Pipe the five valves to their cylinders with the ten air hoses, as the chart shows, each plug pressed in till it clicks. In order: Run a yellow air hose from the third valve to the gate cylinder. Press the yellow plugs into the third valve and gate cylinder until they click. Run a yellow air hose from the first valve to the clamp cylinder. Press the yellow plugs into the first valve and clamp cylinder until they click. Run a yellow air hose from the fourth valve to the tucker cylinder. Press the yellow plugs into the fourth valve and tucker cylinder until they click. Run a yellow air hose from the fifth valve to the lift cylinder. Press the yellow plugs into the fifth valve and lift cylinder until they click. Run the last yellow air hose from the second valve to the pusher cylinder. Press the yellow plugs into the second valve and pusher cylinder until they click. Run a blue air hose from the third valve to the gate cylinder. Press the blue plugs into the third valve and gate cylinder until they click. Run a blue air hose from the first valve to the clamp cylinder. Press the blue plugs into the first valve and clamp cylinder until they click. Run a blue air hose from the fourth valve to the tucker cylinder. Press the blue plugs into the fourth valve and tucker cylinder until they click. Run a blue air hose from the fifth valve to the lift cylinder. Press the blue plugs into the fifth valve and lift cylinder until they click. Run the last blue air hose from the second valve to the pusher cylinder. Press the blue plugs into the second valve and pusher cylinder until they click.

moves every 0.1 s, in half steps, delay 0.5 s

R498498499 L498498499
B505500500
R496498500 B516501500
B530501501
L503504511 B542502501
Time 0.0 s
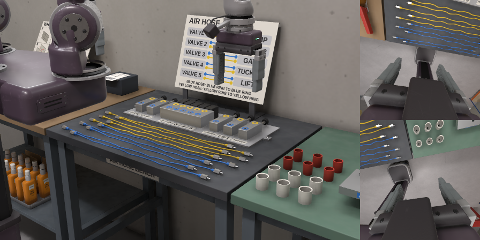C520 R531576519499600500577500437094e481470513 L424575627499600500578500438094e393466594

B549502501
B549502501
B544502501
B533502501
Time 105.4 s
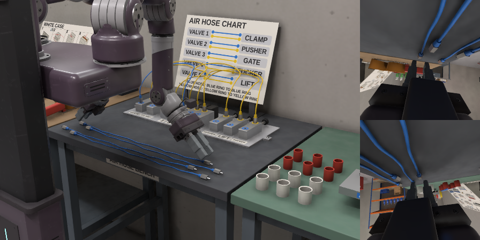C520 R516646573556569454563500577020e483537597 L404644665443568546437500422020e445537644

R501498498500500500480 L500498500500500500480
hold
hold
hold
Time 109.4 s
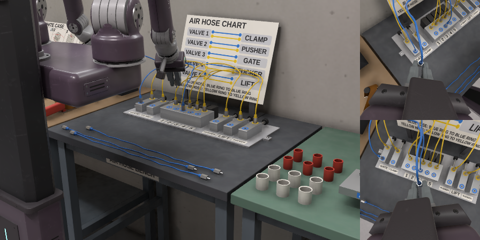C520 R491609648515581556598495481014e477497588 L441608689559580507506504400014e399499657

R514560534 L535564516
R511554516 L517558510
R505544503 L504550500502498501500
R501534498 L499540497
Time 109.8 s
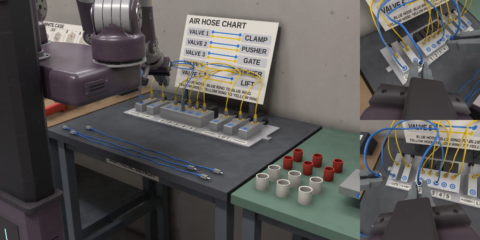C520 R482615666522573564595499469014e467508597 L460614684568573506510500400014e410506655

R500528496 L499532497
R502516497 L502520497
R501506498
hold
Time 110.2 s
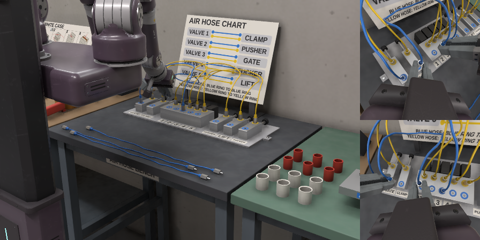C520 R485629674522573565595500469014e469524604 L467629688568573507510499401014e416523659

hold
hold
hold
hold
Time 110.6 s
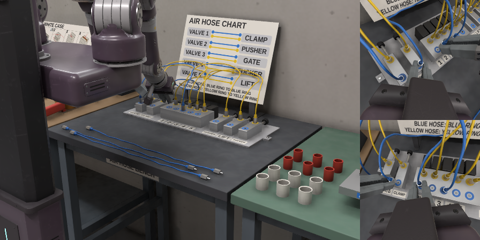C520 R485633674521573565595500469014e469528604 L467634688568573507510500401014e417527660

R502496497
hold
hold
hold
R499506497502500501500 L499506497
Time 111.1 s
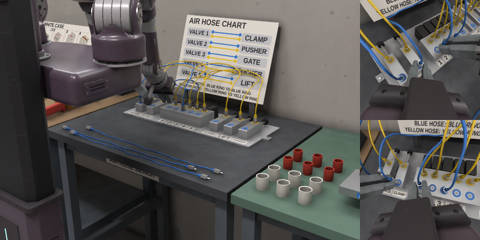C520 R485633674521573565595500469014e469528604 L467634688568573507511500401014e417527660

R500512496503500502500 L499514497
R502514497 L499514497
R501512498 L501512498
R499512497 L499512497
R500514496 L498514496
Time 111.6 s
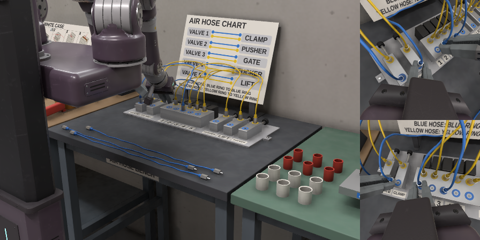C520 R485633674521573565595500469014e469529604 L467634688568573507511500401014e417528660

R500516496 L499516495
R500514496 Le496518491
R499506497 L499506497
R499500497 L499500497498500503500
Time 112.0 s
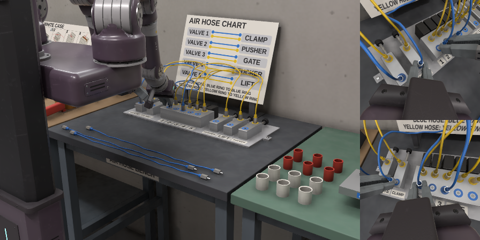C520 R485636674521572566595501469014e469531605 L467637688568573507510500401014e417531660

R499498497 L499498497
hold
hold
R499498497500500500510 L499498497500500500510
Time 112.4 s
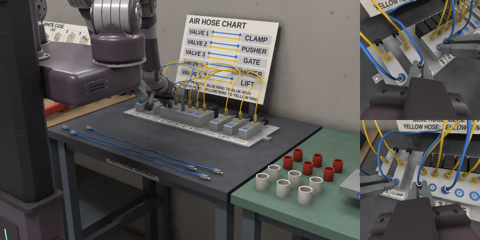C520 R485637674521571567595501469014e470533605 L467638688569572508511501401014e417533660

R499498497500500500507 L499498497500500500507
hold
hold
R502490501 L507490497
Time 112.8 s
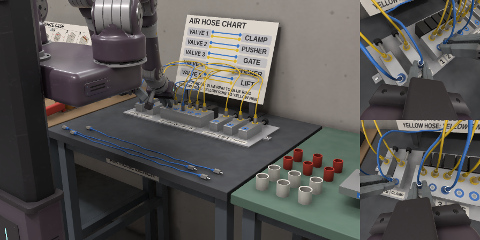C520 R485637674521572566595501469014e470532605 L467638688568573507510500401014e417532660

R505478508 L515476498
R506472513499500502500 L518470497
R506474513 L515472498
R505480508 L513480498
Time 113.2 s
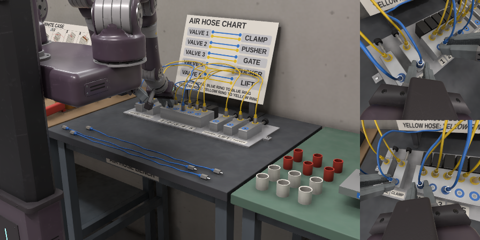C520 R485637674521572566595501469021e469532605 L467638688568573507511500401021e417532660

hold
R501496498
hold
hold
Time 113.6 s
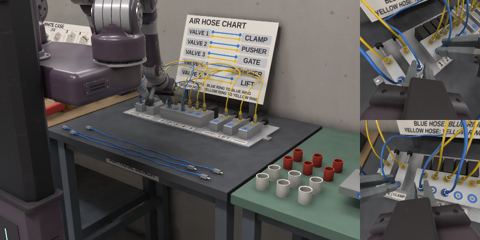C520 R486633676520573565595501469021e470529605 L470634688568573507511500401021e419528658

L498498499
R500500496500500500480 L499498502500500500480
hold
hold
hold
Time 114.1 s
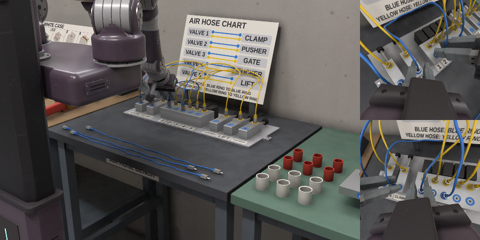C520 R486631677520573565595501469021e470528605 L471632688568573507511500401021e419527658

L499498497
R499500497 L500500496
R499502497 L500504493
R498510496 L498510492
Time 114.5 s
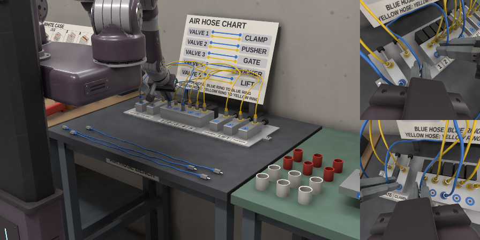C520 R486631677520573565595501469009e470528605 L471632689568573507510499401009e419527659

R499518495 L498518492
R499524495 L498524492
R499528495 L497526493
L500524496
hold
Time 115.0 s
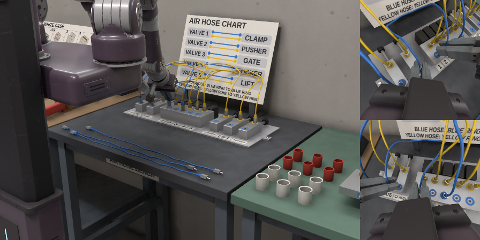C520 R486631677521573566595501469009e470528605 L471632688569572507511500401009e419527659

R500510496 L500510496
R501502498 L500500496
R501496498 L502496497
R501494498 L502492497
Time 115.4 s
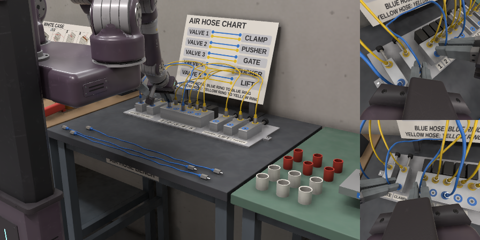C520 R486632677521571567595501469009e470531605 L471634688569572508510500401009e419530659

R501492498
hold
hold
hold
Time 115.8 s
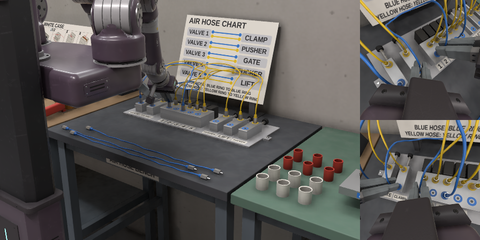C520 R486633677520573565595501469009e470530605 L471634688568573507511500401009e419529659

R499494497502500501515 L499494497501500498515
hold
R499500495500500500500 L499498497500500500500
hold
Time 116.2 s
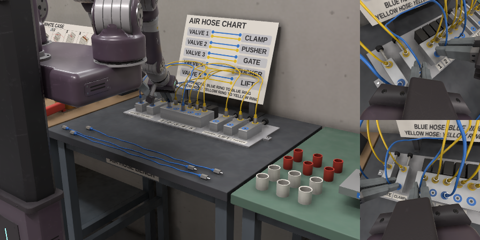C520 R486632677520573565595501469009e470529605 L471633688568573507511499401009e419528658

R500498496 L498496496
R494482478e504500498 L481482496e484486495
R490466459498500499500 L463466492
R490458447491492499500 L453460488503504507500
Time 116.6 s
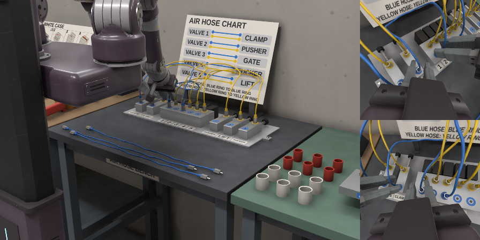C520 R486632677520573565595502469024e470529605 L471633688568573507511500401024e419527659

R494464440482484499500 L452464487503506514500
R503472441476480497500 L459472487505508519500
R512482442473478498500 L467480485507508523500
R517490440472476497500 L471488483507510523500
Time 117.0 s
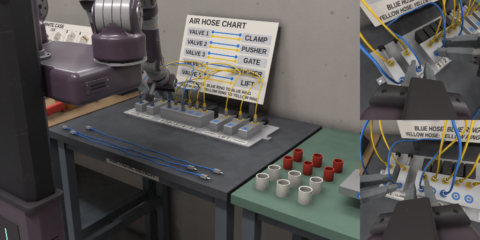C520 R485628673520573565595501469024e469524603 L467629688568573507511500401024e416524658

R519496437472476497500 L473494479507510523500
R520498435471476494500 L473496479506510525500
R523498434471476494500 L471496478506510525500
R523498434471476494500 L471496478508510526500
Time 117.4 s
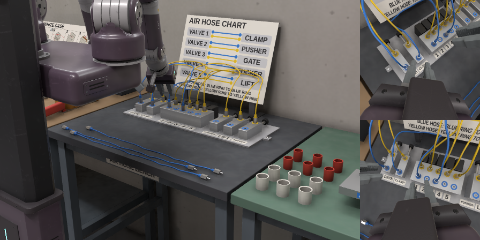C520 R485622661513582555598496483024e473512598 L458623685559581507505505400024e413513656

R524500433472476492500 L474498477508510526500
R524498433472476492500 L472498476508512526500
R523498430472476492500 L470496475510512527500
R524500428473476491500 L470496475509510528500
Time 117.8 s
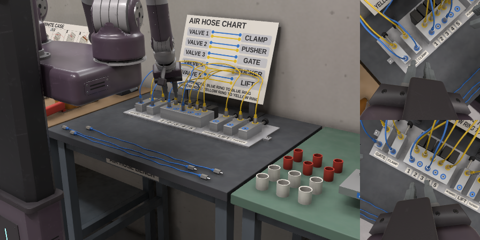C520 R489621648507592539600491503024e478505596 L451622681545589507497510401024e415507653

R525500427471476490500 L469496474509510528500
R525500424471478490500 L467498473509512528500
R525498424472478488500 L467498473510512529500
R526498422472478485500 L467498473509512531500
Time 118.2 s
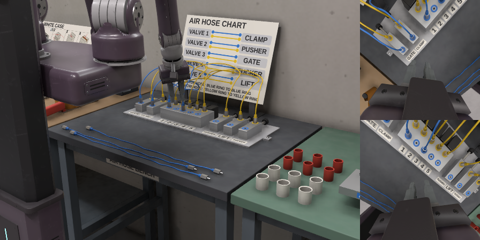C520 R495621634507597521597488523024e483499599 L445621677528595510486514402024e417502649

R527498420472478485500 L465498472509512531500
R528498419472480485500 L463500473509512531500
R527500416472480485500e505506496 L463498473511512532500e519502492
R527500416473482484500 L462500470510514534500
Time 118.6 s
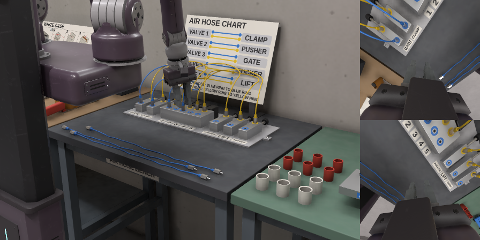C520 R500621621511599506591488539024e485497598 L440621673511598514476516404024e421498647

R528504414471482483500 L463502468512514535500
R528510414471484483500 L464510471512514535500
R527516416474486482500 L463516473511512532500
R525524419474488482500 L464524474511512532500
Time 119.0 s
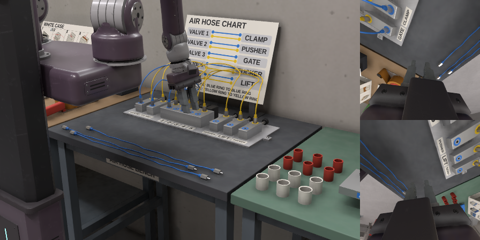C520 R506621602523596486581489558024e486497594 L431620667488597521463516409024e429497643

R524532421472488481500 L465532472511514532500
R524540426474490482500e501542505 L466540475511514532500e559576479
R522544429475492483500e514582515 L468542476511512532500
R520542435478494482500 L471540478510512529500
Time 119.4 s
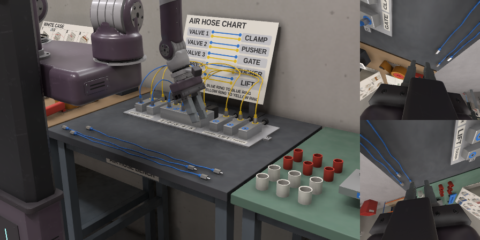C520 R512622587535590473573492568024e487501593 L425622662469590530451512414024e436500639

R518538443481496484500 L475536480507510523500
R514530450489498491500 L477530484504506512500
R510524460496498495500 L480524486502502504500
R505512475 L489514491
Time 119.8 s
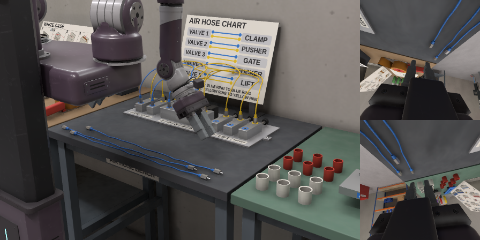C520 R517630570548578461567497574024e489513593 L417629656452578540441505419024e447513634

L497504498500500500500
L498500499
hold
hold
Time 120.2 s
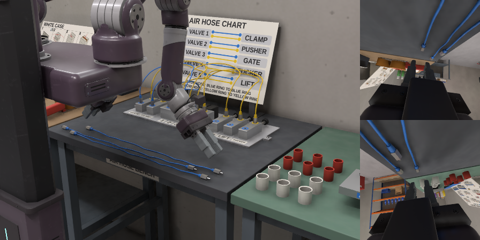C520 R522638559555569453565500576024e493528594 L413637653444568547436500423024e453528629

L498498499
hold
R497500501 L497498501
hold
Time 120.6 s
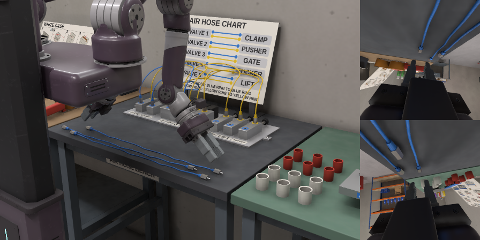C520 R522639557556569454564499577024e495531593 L412638652444568547436500423024e454531628

R498498499
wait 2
R499524502500502500496 L502524501500500500497
R502548504 L502548504
R502546504 L501546505
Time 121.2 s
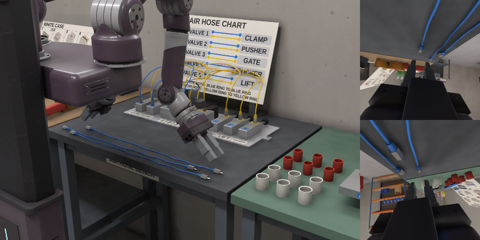C520 R522639557556569454564499577024e494531593 L412638652444568547436500423024e454531629

R501532503500500500500 L499532502
R497516501 L498518496
R497506498 L498506496
hold
L500500500
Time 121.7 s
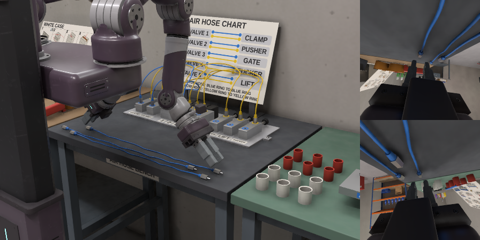C520 R523646558555568453565500576020e495539593 L412645653443568547436499423021e453538629

L500500500
R498498499500500500480 L498500499500500500480
R498498499 L498498499
hold
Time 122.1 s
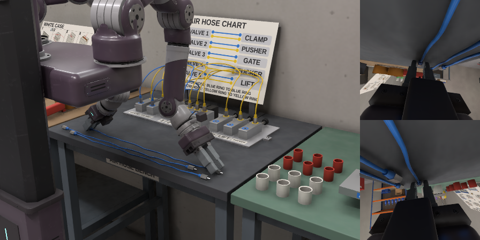C520 R523649558555568452565500576020e495541594 L412648653444568547436500423021e453541629

hold
R497486501 L499488497
R495464501502500501500 L502466497
R496446502506504501500 L506448494498498496500
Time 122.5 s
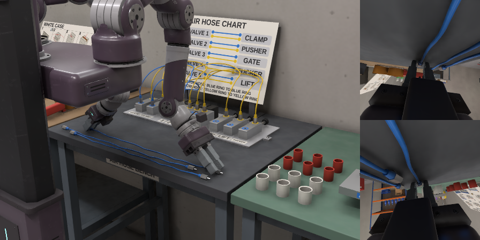C520 R523649558555568453565500576014e495541593 L412649653444568547436500423021e453541629

R499434506511512504500 L512438496494490490500
R504434509516520508500 L519438495494482487500
R510444511520526510500 L527448498492480486500
R516458512521528508500 L532458498491478483500
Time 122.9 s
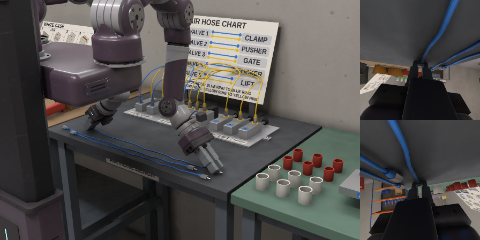C520 R523648558555568453565500576014e495540594 L413648653444568547436500423014e453540629

R519466511524528507500 L533468499492476481500
R519472511524528507500 L532474501492476481500
R516474512524526507500 L531474500492478481500
R517474515525526505500 L533474499492478479500
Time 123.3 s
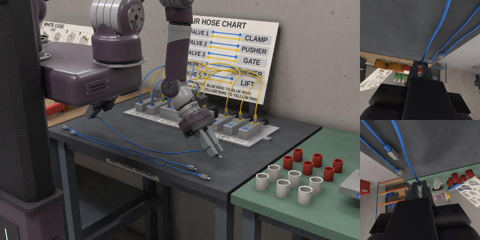C520 R522636560549574455571496571014e497524591 L416635652446573541441501419014e452524630

R516472512527526505500 L533474499493476477500
R518472513527526505500 L533474499494474475500
R518474513526524504500 L533474499496474476500
R519474516527524502500 L535476500497474475500
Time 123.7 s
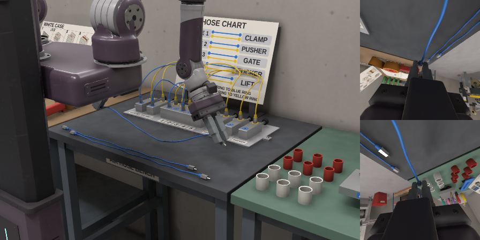C520 R527627563534586461586490551014e504507582 L424627652451583526458504410014e448509634

R516476516528524503500 L535476500496474472500
R515476518529522501500 L538478499496474472500
R516478519529520501500 L538478499498474473500
R516480524529518501500 L540480499500476472500
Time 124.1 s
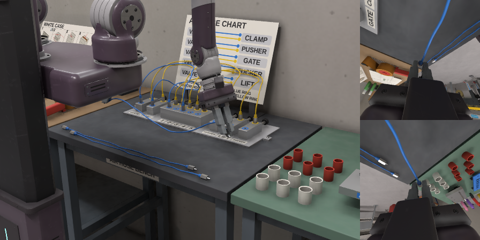C520 R530623566525593472593485533014e507500575 L430622652461591516473505404014e444502635

R517480526529516501500 L548480498501478471500
R519482530529516501500 L552482499502480469500
R518484532531516500500 L552484499502482469500
R516484535531514500500 L555486498503482467500
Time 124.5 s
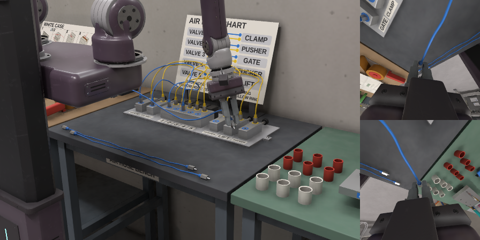C520 R535617571519598490598482510014e509493566 L440617652479598507496506400014e438493636

R515484537531512500500 L556488496504482465500
R517486538531512500500 L556490496506484466500
R517488538531510500500 L556490496506484466500
R515488537531508500500 L556488496508484467500
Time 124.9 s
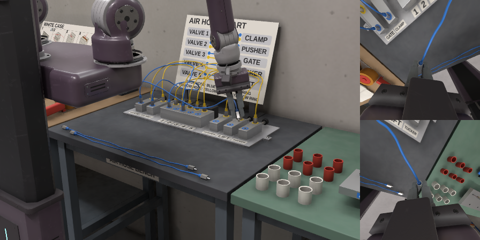C520 R538614576517598507598483495014e509491562 L449613652497600507512507401014e436489635

R515486537531508500500 L556488496509484466500
R515488541531506500500 L562490498509486466500
R511492551532502501500 L569494497509488466500
R504502563532498501500 L581502497509488466500
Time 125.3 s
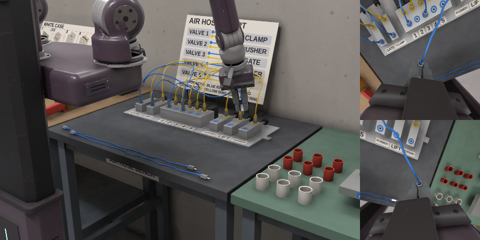C520 R543611585519595527597486481014e508492557 L462611652520597512527506404014e437488634

R492514577531494502500 L592514502509488466500
R492532579525490501500 L590532509508490472500
R505550573516488500500 L574552521506494482500
R512562558507490500500 L553564525
